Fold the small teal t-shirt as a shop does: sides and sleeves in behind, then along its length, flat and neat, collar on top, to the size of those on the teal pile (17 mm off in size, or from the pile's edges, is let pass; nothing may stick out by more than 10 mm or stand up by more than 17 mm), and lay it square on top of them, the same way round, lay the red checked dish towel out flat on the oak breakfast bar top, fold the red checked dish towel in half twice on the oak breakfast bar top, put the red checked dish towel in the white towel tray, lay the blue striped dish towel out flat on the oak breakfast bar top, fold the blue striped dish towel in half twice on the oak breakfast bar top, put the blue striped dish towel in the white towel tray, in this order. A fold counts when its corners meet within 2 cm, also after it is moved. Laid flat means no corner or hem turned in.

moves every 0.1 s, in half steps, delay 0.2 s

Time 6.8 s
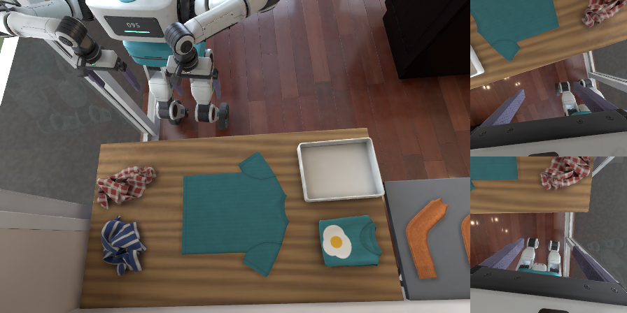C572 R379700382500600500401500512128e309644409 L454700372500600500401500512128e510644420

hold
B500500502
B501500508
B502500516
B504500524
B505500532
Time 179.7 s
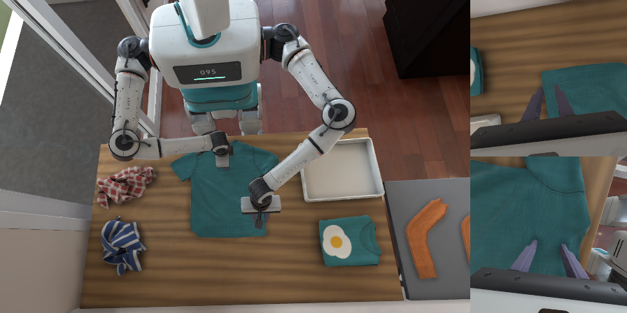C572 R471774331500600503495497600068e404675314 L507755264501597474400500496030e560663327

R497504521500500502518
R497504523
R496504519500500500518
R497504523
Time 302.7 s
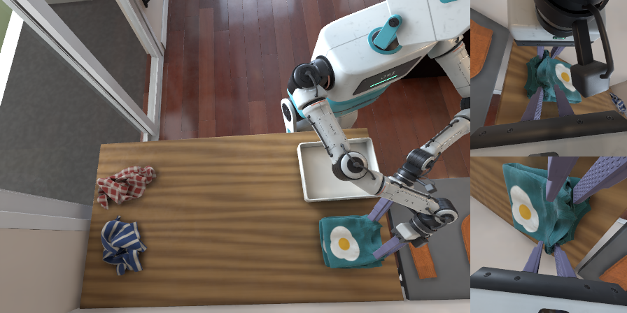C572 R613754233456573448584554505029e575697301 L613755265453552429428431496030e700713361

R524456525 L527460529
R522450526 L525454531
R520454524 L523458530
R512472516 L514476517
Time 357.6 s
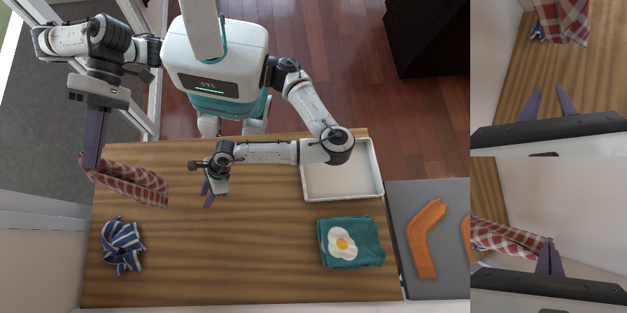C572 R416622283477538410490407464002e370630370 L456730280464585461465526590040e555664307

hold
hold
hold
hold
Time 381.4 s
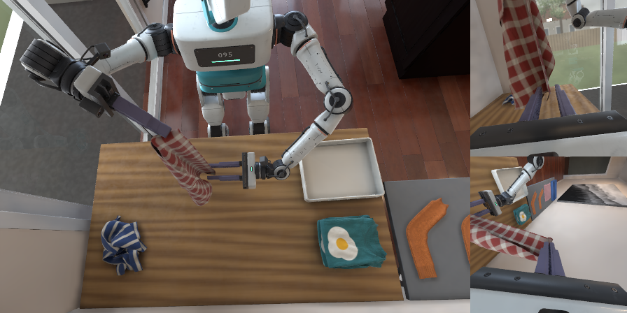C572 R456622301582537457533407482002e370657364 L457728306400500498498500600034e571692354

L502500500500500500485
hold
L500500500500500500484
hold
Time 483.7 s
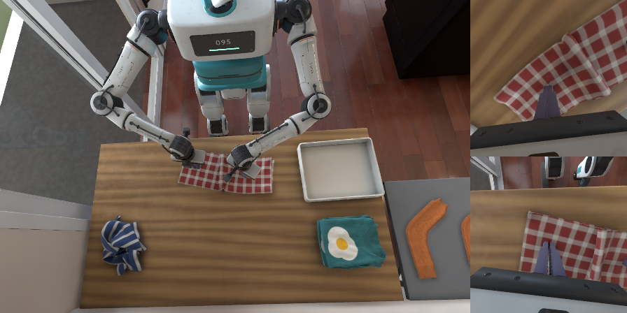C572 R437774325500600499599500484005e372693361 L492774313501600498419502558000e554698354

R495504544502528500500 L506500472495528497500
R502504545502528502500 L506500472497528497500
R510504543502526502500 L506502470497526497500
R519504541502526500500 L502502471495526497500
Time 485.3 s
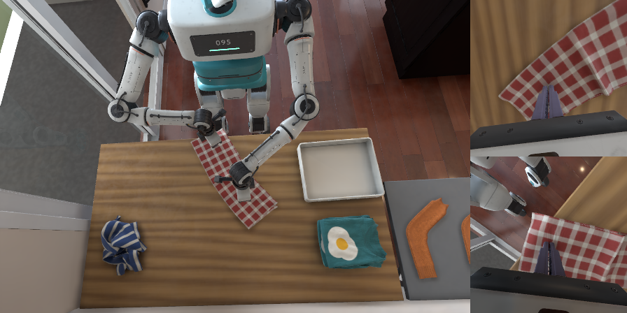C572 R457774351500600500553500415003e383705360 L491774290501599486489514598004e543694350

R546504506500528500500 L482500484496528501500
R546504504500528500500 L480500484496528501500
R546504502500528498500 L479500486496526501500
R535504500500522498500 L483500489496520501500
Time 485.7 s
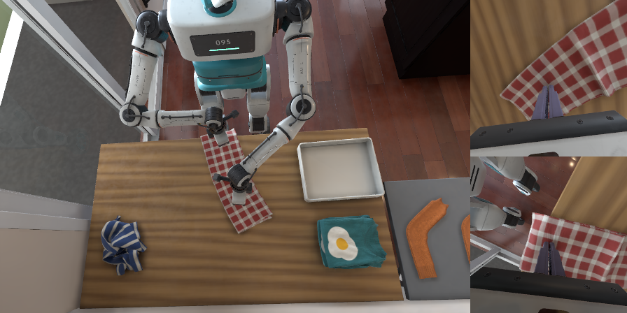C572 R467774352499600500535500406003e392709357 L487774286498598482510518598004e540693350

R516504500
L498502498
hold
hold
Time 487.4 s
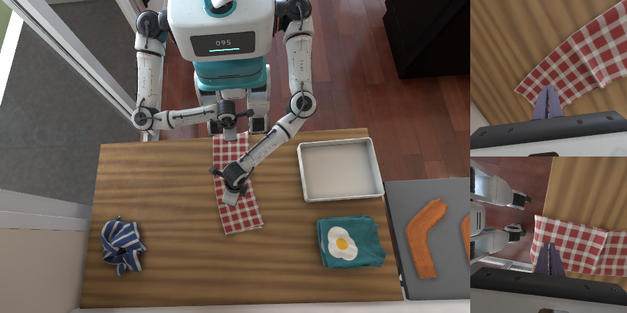C572 R479762352500600500510500401004e404706352 L481761283493598480534521592004e540686348

B468500500
R499496504498500500500 B455500500
B446500500
R500500500 B442500500
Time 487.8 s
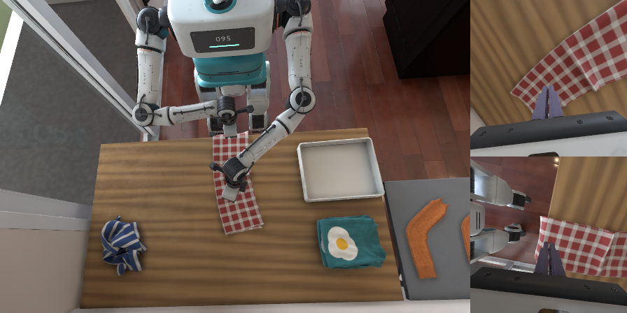C572 R478762362500600501510501401004e404706365 L481761292493598480534521592004e539687361

B442500501
B446500501
B453500500
B464500500
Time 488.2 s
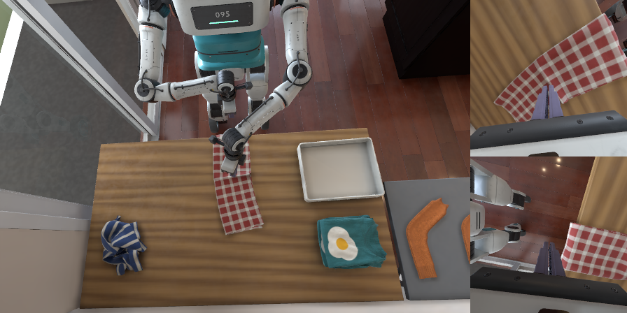C572 R477762387500600500510500401004e403706390 L480761318493598480534521592004e538687386

B477500500
B491500500
hold
hold
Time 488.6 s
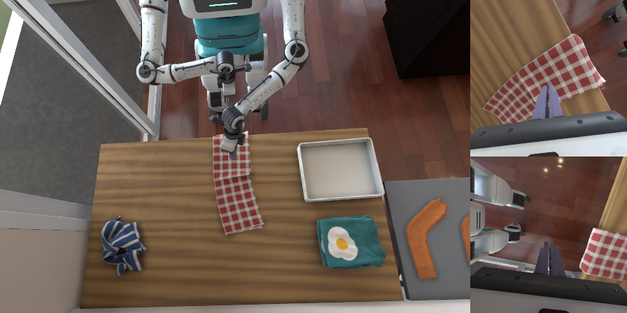C572 R477762401500600500510500401004e403706401 L479761332493598480534522592004e538687397

R489500486485498497505 L510498516488498503505 B499500500
R476498475472494494508 L520494534477498507507
R471496472468494493500 L526496543473498508500
R472496467468494493511 L523496540475498510511
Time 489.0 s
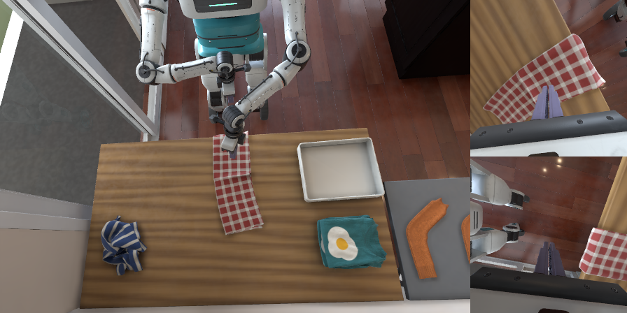C572 R475762399501600492512492401004e398706402 L481761335492596474533527590004e549687399

R472498465468494493500 L521498540475498510500
R473498469468494493504 L522496542475498508504
R473498469468494495500 L522496542475498508500
R472498467468494495504 L521496540475498510504
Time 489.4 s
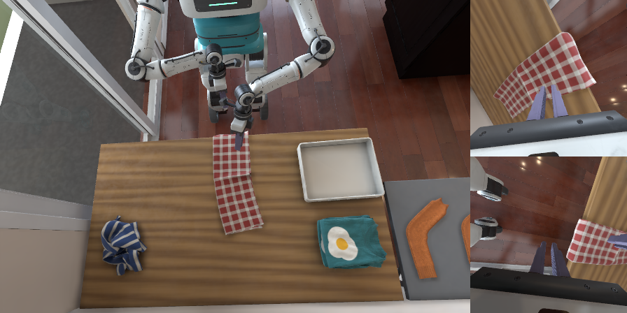C572 R469762392508594468515467407019e388704405 L487760344486588454528548583019e566690405

R473496469468494493500 L521496540475498510500
R473496469466494493503 L521498540475496508503
R472498467466494493500 L523496540475496508500
R472498467468494493504 L523496540475498508504e538524541
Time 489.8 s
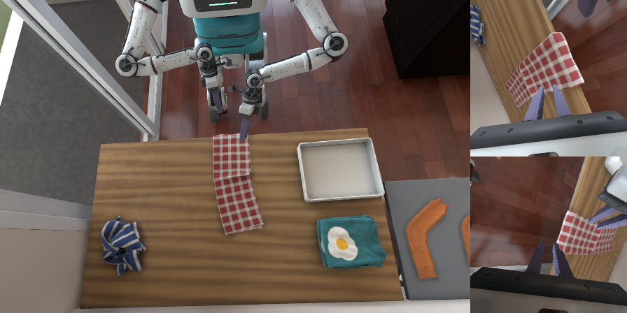C572 R462761385514583446517444419026e378704411 L492759353481576438523565573026e578696414

R472496467468494493500 L523496538473498508500e534524542
R475498469468494493504 L522498536473496508504
R485510477468498493500 L510512528471496507500
R497524486465500491504e499534525 L496526519469496507504
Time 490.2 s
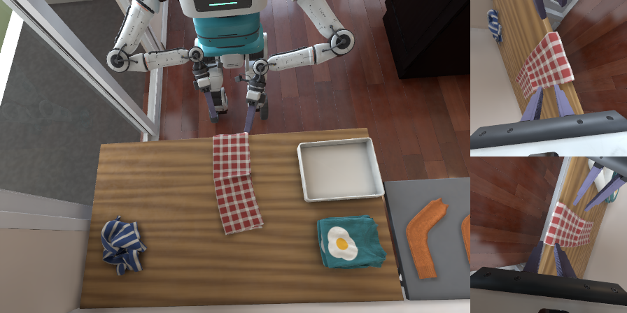C572 R457760379520568430517427434030e370704416 L496758361478563426517578561030e584700421

R504530491465500489500 L491534516469496507500
R506528490467500489504 L491534514469498507504
R507528492467500491500 L489534517469498507500
R504528491467500491504 L490534519469496507504
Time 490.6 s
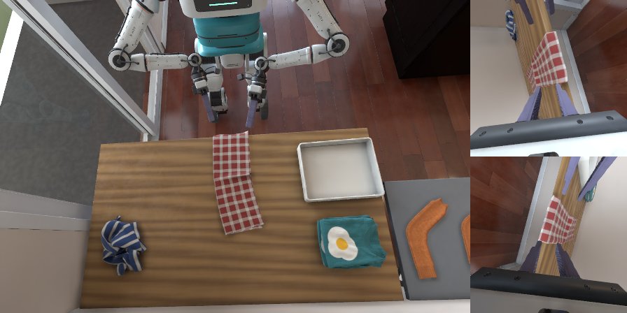C572 R455765376524547415513412455038e368710423 L497763366478544413511590542038e584712429

R504530491467500491500 L489534517469496507500
R504530491467500491504 L491534516469496507504
R505530493467500491500 L491532516469496507500
R505526493469500490500 L491530516471498507500
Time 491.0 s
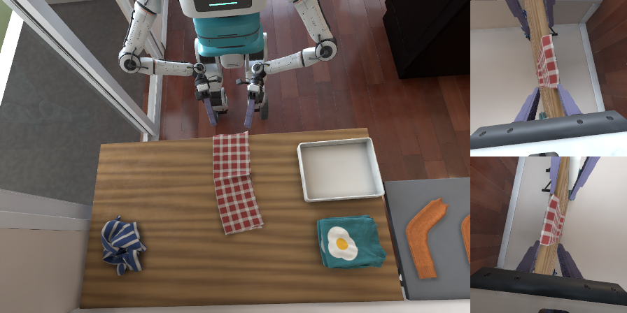C572 R456772374527522406506403479046e373720427 L495771370478520405505598520046e577724436

R503516495482498494500 L494518512482500504500
L499506504
R500500500500500500500
hold
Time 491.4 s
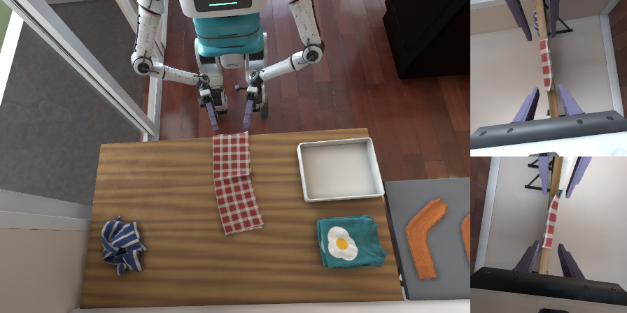C572 R457777372528500404500400500050e381728431 L493777374479500402499600500050e567732440

R499500496500502502504 L501500496502498498504e496496493
R503502479502502502500 L497502478504498499500e493494485
R509504459504502501508e514492479 L495504458504498499508e490494482
R513506450507502503500 L493506450506498499500e487496480
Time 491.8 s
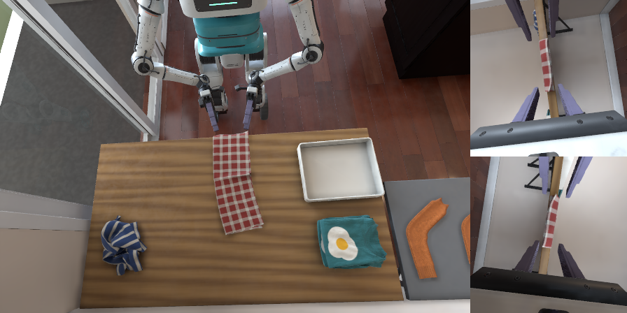C572 R457777372527501404500400499050e382728431 L493777373480501402500600501050e567732439

R511506450507504503504 L495506450506496499504e487494480
R512506452506504501500 L495506452506496499500
R511508457506502501500 L494506454506498499500
R506512474 L496512472
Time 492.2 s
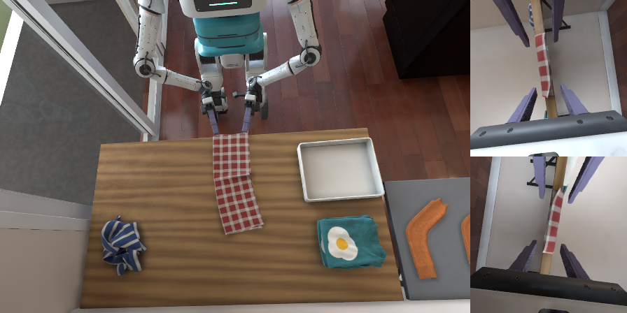C572 R460778361525505403501400495062e385727426 L492778362482504402501600504062e564731435

R502514491 L498514492502500500500
R500516500 L500516500
R500514500 L500514500
R501508496 L501510496
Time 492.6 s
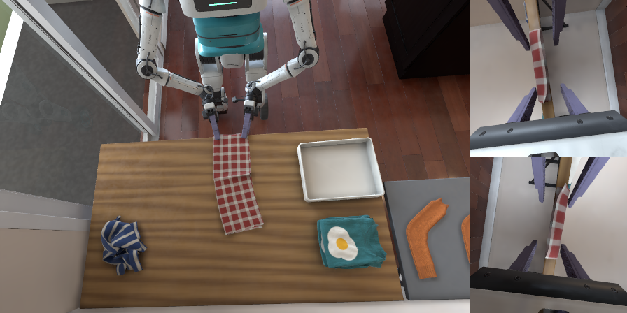C572 R461782356525507403501400493062e388727425 L491781357483507402501600507062e561731433

R500506492 L500506492
R500506490 L500504490
R500504490 L502504489
R500504490 L502504489
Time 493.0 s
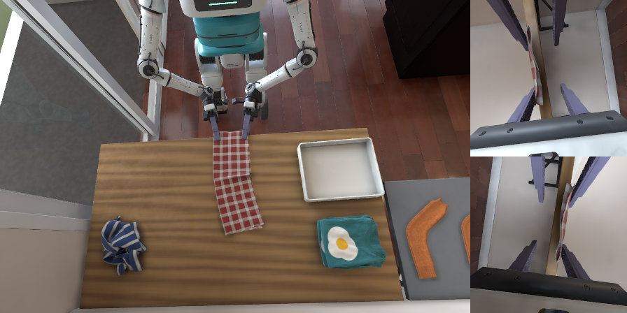C572 R461782354525506403501400494062e389728425 L491782356483506402501600506062e560731433

R500504490 L502502489
R499494494 L503494493
R498484500 L502484500
R497482515 L502484516
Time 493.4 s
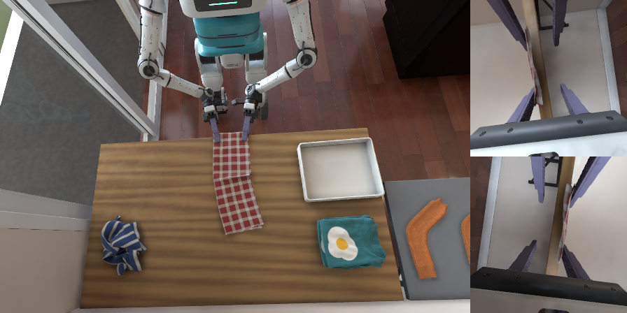C572 R461782353525507403501400493062e389727424 L491782354483507402501600507062e561731433

R495490532 L503492532
R490498539e490500508 L505496540
R492498539e492502508 L505496540
R492498539e490504510 L503498540e508502510
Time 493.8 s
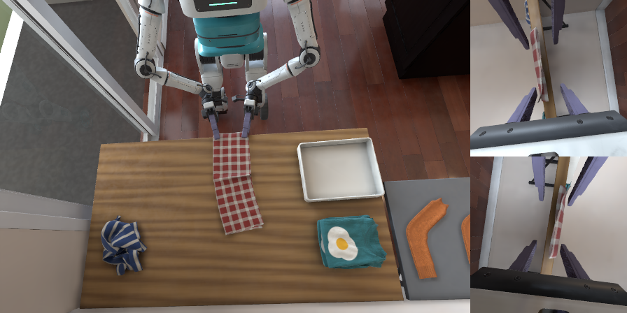C572 R460779357525507403502400493062e386727425 L492779358483507402501600507062e563731434

R492498539 L504498538e508502508
R495498522 L503498522
L501500506
R500500500
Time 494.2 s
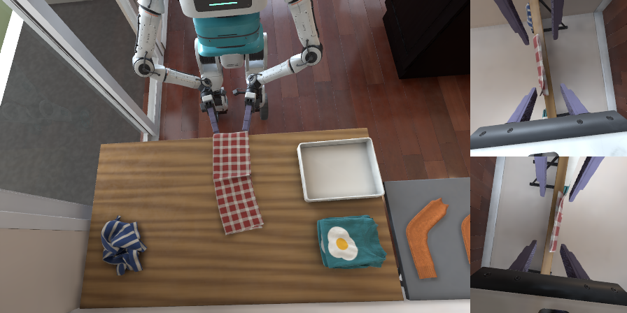C572 R459779366525507403502400493062e384727427 L493779367483507402501600507062e566731436

hold
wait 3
L500500502
hold
hold
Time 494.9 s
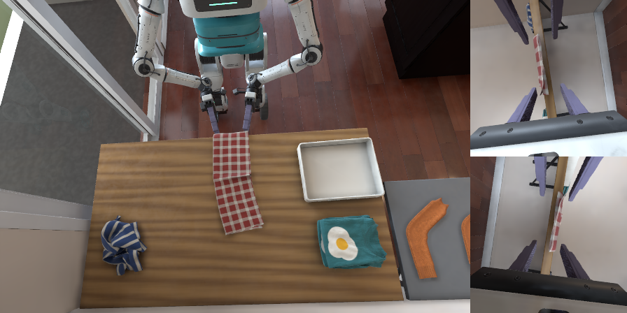C572 R459779366525507403501400493062e383727427 L493779367483507402501600507062e566731437

hold
R501498496496504499496 L500498498496496501496
R501494494491508498500 L499494496492494502500
R501492496489508498496 L499492494490492500496
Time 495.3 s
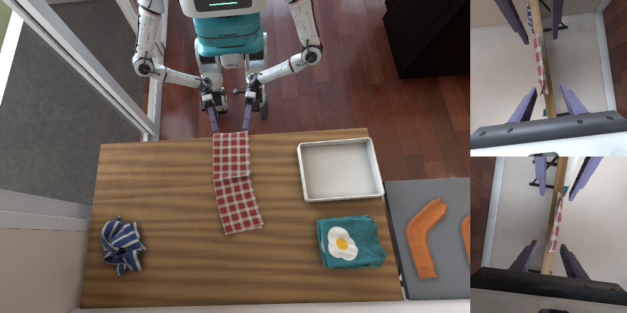C572 R459779366524507403501400494062e383727427 L493779367483507402501600506062e566731437

R499494496489508498496 L501492494488492501496
R501492496489508498500 L499494494490492502496
R501492494491506498500 L499494494492492502500
R501494487496504499496 L501492487494496499496
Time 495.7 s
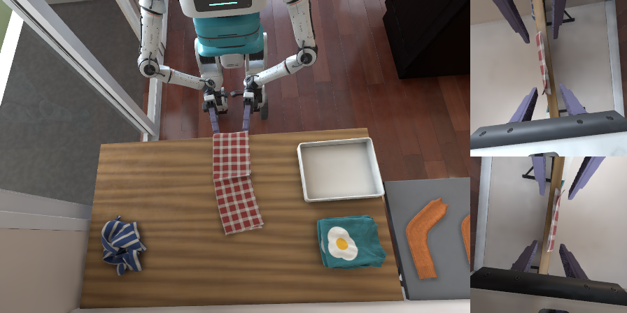C572 R459777364518497402500400503054e389731429 L492777366490498401500600498058e560734438

R500494482 L500492482498500500496
R501492487500500500496 L501492487500500500500
R500492498 L502492500500500500496
R501492504500500500496 L501492504500500500496
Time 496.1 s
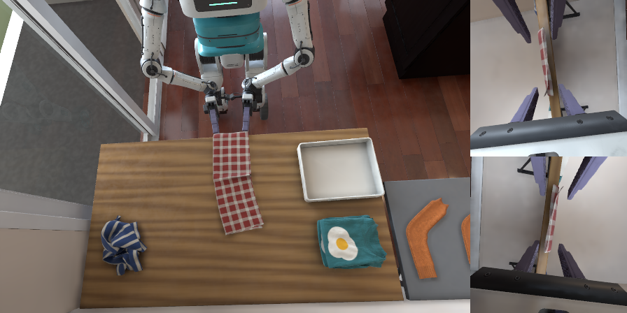C572 R459775361516495401499400505046e390731428 L492775363492495400499600495053e558735437

R501490504 L499490504
R498490502500500500496 L498490502500500500496
R498492500 L500492500
R500496498500500500496 L502496498500500500496
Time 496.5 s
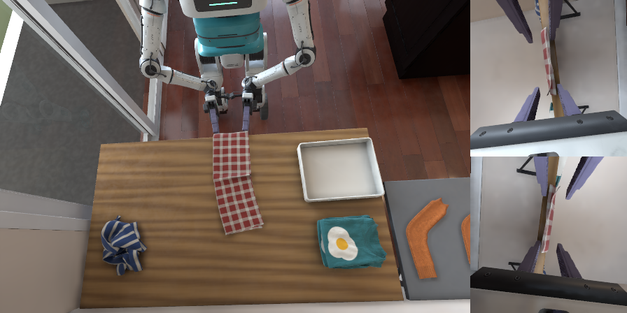C572 R459773362516495401499400505038e389730428 L492773364492495400500600495042e560734437

R501500496 L501500496
R501500496500500500496 L499500496500500500496
R501500496 L499500496
R502502498500500500496 L499502496500500500496
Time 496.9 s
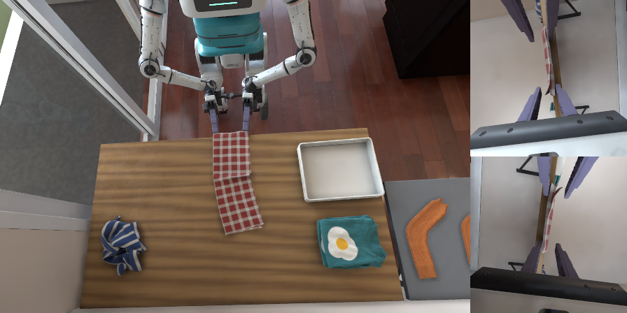C572 R459773362516495401499400505030e389730428 L493773363492495400500600495034e560734437

R500504500 L500506498
R500506500500500500496 L500506500500500500496
R500506500 L500506502
R500506500500500500496 L500506500500500500496
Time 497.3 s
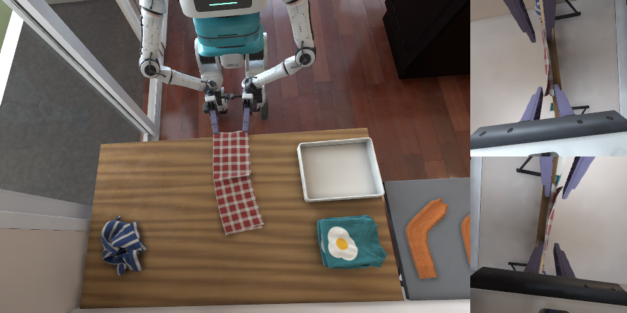C572 R459774361516495401499400505022e389730428 L493774363492495400500600495026e559734437

R500506500 L500506500
R500504500500500500496 L500504500500500500496
hold
R500500500500500500496 L500500500500500500496
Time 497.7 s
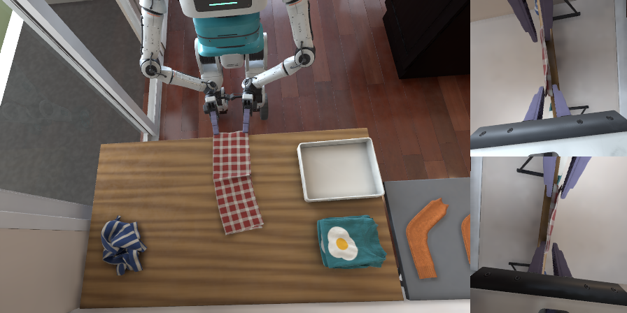C572 R459775361516495401499400505014e390731428 L493775363492495400500600495018e559734437

hold
R500500500500500500497 L500500500500500500496
hold
R500500500500500500497 L500500500500500500497
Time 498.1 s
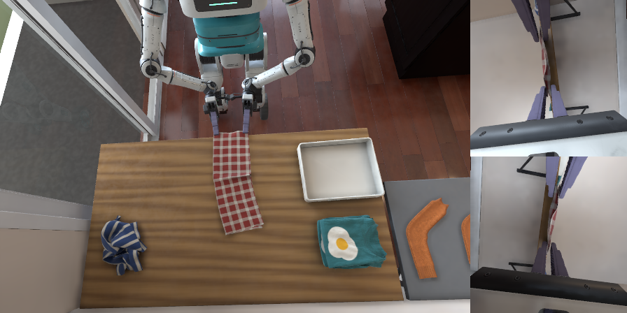C572 R459775361516495401499400505005e390731428 L493775363492495400500600495010e559734437

hold
L500500500500500500497
hold
hold
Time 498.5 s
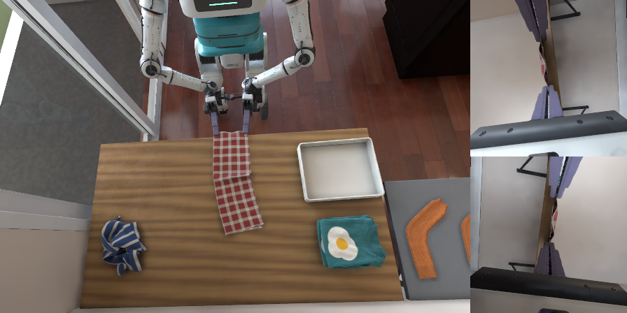C572 R459775361516495401499400505003e390731428 L493775363492495400499600495003e559734437

R499500496500500500505 L499500496
R501496494 L501496494
R501480494504500501500 L501480494504500499505
R500462492506500501500 L500462492508500498500
R500452490506500501500e473472479 L500452490508500500500e529476481
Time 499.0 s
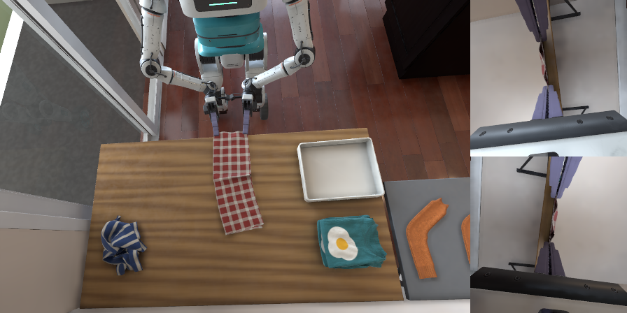C572 R459775361516495401499400505003e390731428 L492774362492495400499600495003e559734437

R500450490507500503500 L502452489508500500500
R501458494509500502500 L501458496508500500500
R501458496506500501500 L499460496508500500500
R500476498504500501500 L499476496
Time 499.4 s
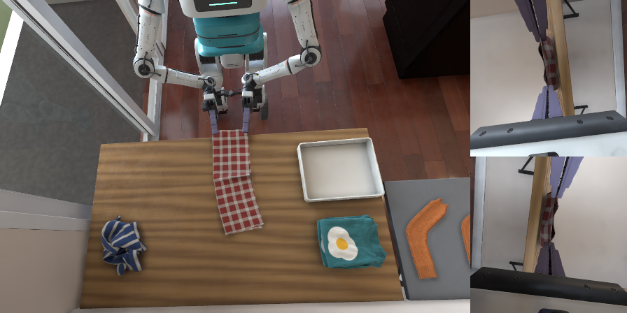C572 R459766359516502401500400498003e384725425 L493766361492502400500600502003e565730434

R500492498 L500492498
hold
hold
hold
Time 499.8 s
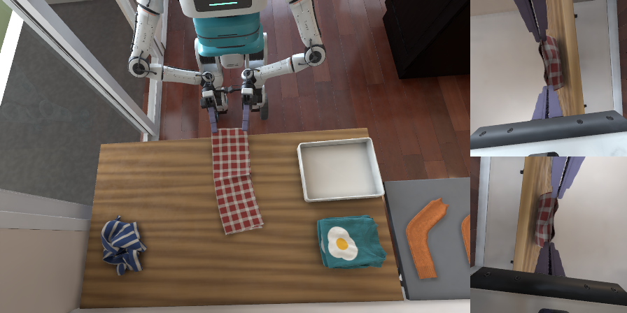C572 R459760358516505401501400495003e381723423 L492760360492505401500600505003e567728433

R500470492504500499500 L502470491502500500500
R500440484506500501500e482470482 L502440483506500499500
R502430479507500503500e480462476 L502428479508500498500e519468475
R501430477506500501500e483466479 L502428479506500499500e515470474
R502430479506500501500e483466481 L501428477506500501500e513472477
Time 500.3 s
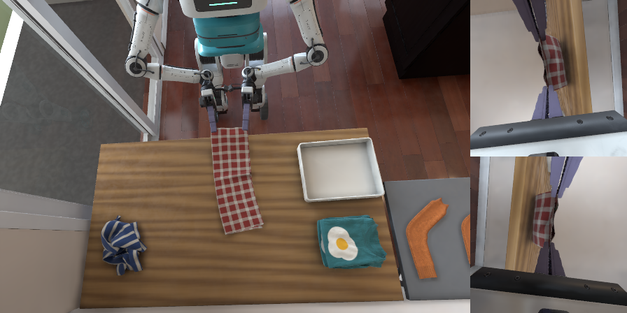C572 R459751356516509402501400491003e378717420 L493751358491509401501600509003e571723430

R502428479506500501500e487466480 L502430479506500501500e509472477
R502428479504500501500e489464480 L502430479506500499500e507470476
R502430479504500501500 L502428479506500499500e505470476
R500430480506500501500 L500428480506500501500e503468475
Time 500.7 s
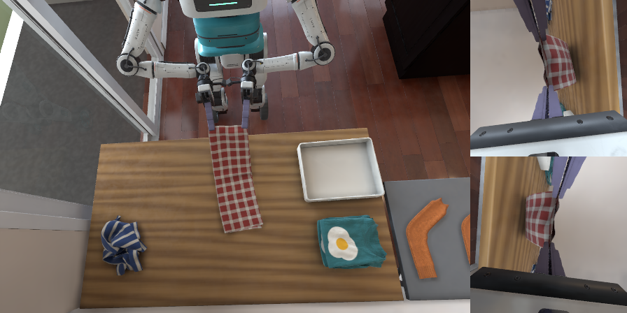C572 R459737352516513402502401487003e375711417 L493738353491513401501599513003e573719426

R500430480506500501500 L500430480506498501500
R502428479506500501500 L502430479506500499500
R502430479506502501500 L502430481506500499500
R501432487506500501500 L501432487506500501500
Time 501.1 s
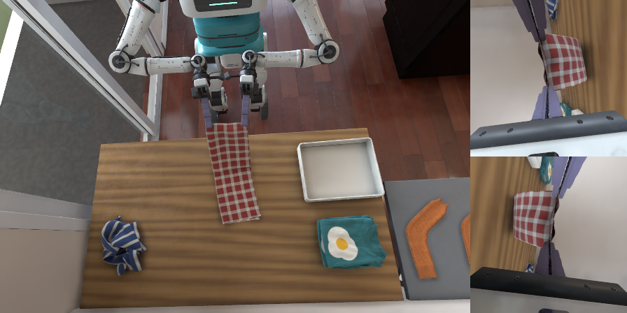C572 R460720347516518403503402482003e374701411 L493720348492519402501598519003e573710419

R499436496506500501500 L499434496504500501500e494466475
R498436500504500501500 L500436500504500499500
R500436500504500501500e508460482 L500436500506500499500
R502436500504500501500e508458482 L500436500
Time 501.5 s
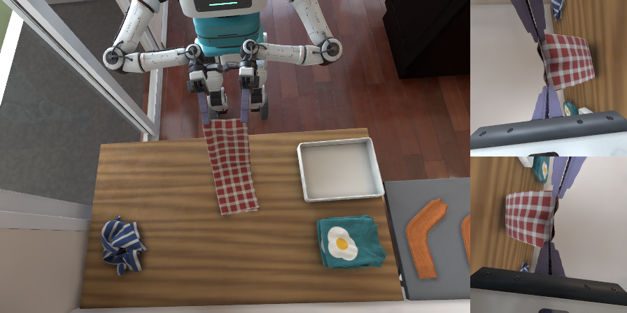C572 R460707345516523404503403477003e374695409 L493707346492523403502597523003e573704415

R500438500504500501500e507458484 L500436500504498499500
R500438500504500501500e509464486 L500438500506498499500
R500436498506500501500e509460486 L500438498506500501500
R500436498506500501500 L500436498504500501500
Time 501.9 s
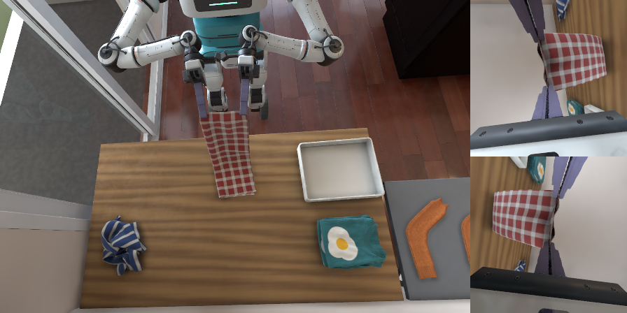C572 R460691345516527405504404474003e376685404 L493691346492527404502596527003e569695408

R500436500504500501500 L502436500504500499500
R500438500504502501500 L500436500504500499500
R500440500504500501500 L500440500504500501500
R500452502 L501452504504500499500
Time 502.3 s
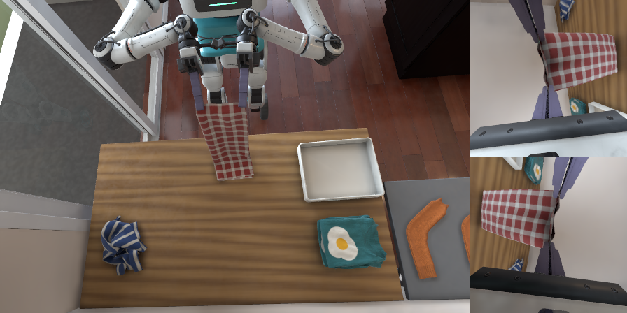C572 R460676345515531406505405469003e378676401 L493676346492531405503595531003e566686404

R499464506502500500500 L499464506
R500470508 L500470508
R500472508 L500470508
R500470508 L500472508502500502500
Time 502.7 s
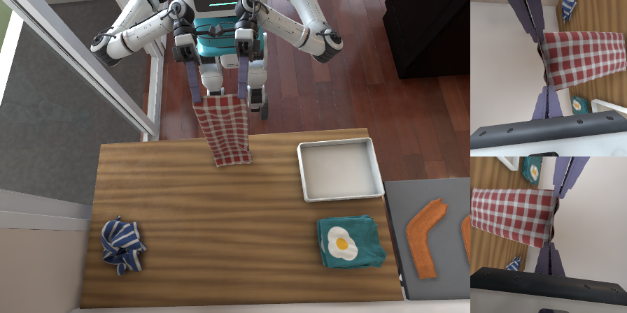C572 R460667345515533407505406467003e379671400 L493667347492533406503594533003e564681402

R500470508502500500500 L500470508
R500470508 L500472508
R499474506 L499474506
R499484504500500502500 L499484504
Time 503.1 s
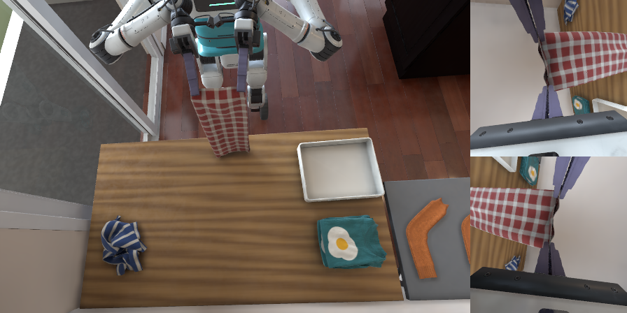C572 R460661347515534407505406467003e381667399 L493661349492534406502594534003e562677401

hold
hold
L500500500502500500500
hold
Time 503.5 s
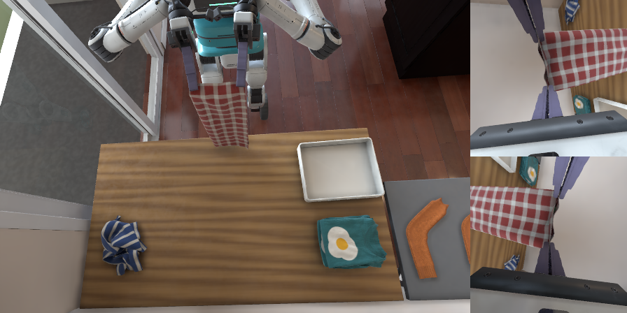C572 R460657348515534407506406466003e382665399 L493657350492534406502594534003e560675400

hold
hold
hold
hold
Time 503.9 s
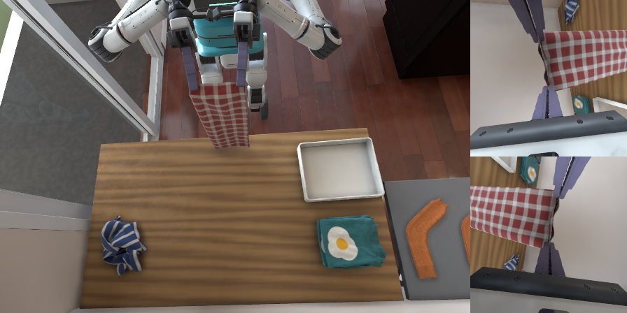C572 R460657348515534407506406466003e382665399 L493657350492535407503594535003e560674400

hold
hold
hold
hold
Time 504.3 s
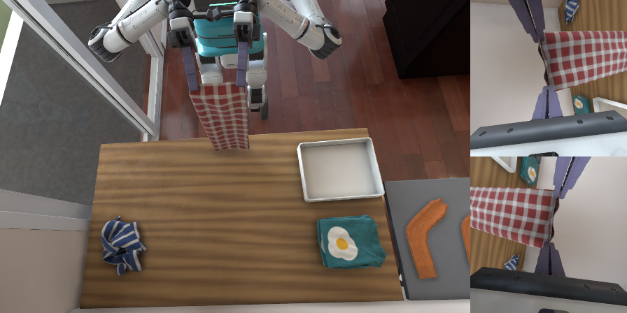C572 R460657348515534407506406466003e382665399 L493657350492535407503594535003e560674400

hold
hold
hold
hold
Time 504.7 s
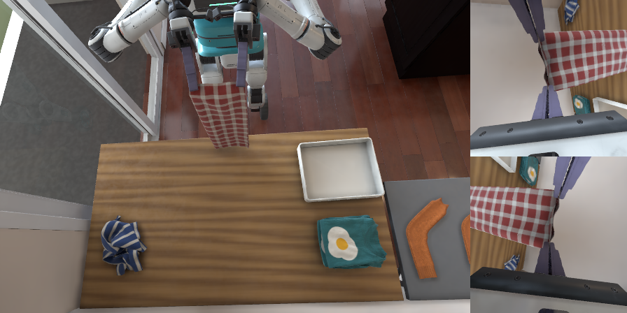C572 R460657348515534407506406466003e382665399 L493657350492535407503594535003e560674400

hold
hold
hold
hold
